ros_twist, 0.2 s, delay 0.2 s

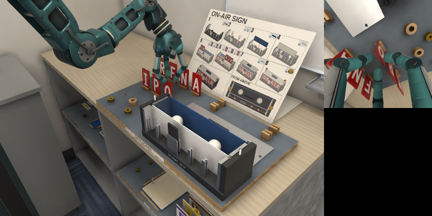R 481 165 123, 0 0 -100, -75 66 0, 29, tips 0 -22 152, 20 12 152, -20 12 152. Base. Camera 201 -598 555, 25 78 -57, 94 -34 -6

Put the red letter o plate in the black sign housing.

twist: {linear: {x: 0.001, y: 0.001, z: -0.003}, angular: {x: 0.00, y: 0.00, z: 0.00}}
gripper: {position: 0.016}
thumb: {thumb_x: 0.000, thumb_y: 0.015, thumb_z: 0.000}
index: {index_x: -0.011, index_y: -0.006, index_z: 0.000}
middle: {middle_x: 0.007, middle_y: -0.004, middle_z: 0.000}
cmd_vel: {linear: {x: 0.000, y: 0.000}, angular: {z: 0.00}}
